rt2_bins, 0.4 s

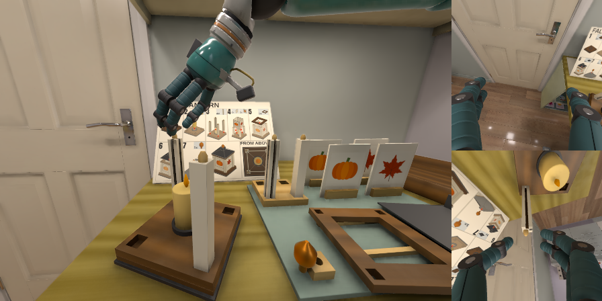R 492 89 196, 19 59 -78, -95 30 0, 44, tips 0 -31 145, 12 30 146, -12 30 147. L 318 472 316, 75 15 -64, 21 -98 1, 126, tips 0 75 145, 12 -74 147, -12 -74 147. Base. Head 0 14. Camera 201 0 214, 97 0 -24, 0 -100 0

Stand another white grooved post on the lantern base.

0 135 65 157 125 127 154 167 128 128 128 128 128 128 128 128 128 128 128 128 128 128 128 0 128 128 128 128 128 128 128 128 128 128 128 128 128 128
